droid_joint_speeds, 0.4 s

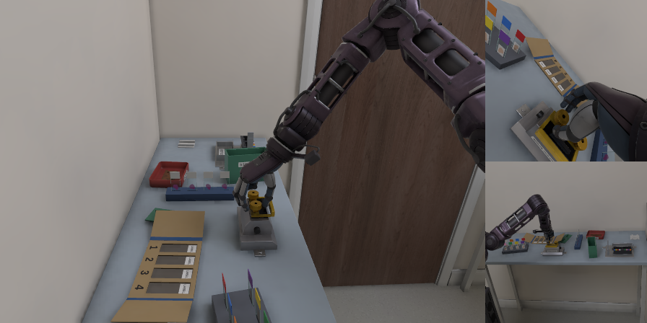R joints -23 129 -18 117 40 -5 78, 430 -357 92, 0 -1 -100, 98 18 0, 32, tips 12 17 104, 20 61 105, 5 61 105, -9 34 54, -18 32 48. Torso joints 636. Base. Camera 518 272 476, -8 -91 -41, -100 8 3

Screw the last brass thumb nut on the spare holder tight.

[-0.66, 0.12, 0.31, -1.04, -1.08, 1.96, -0.64, 0.73, 0.000, 0.009, 0.000, 0.000, -0.018, 0.000, 0.000, -0.018, 0.000, 0.000, -0.003, 0.003, -0.002, 0.000, 0.004, 0.001, 0.000, 0.000, 0.000]
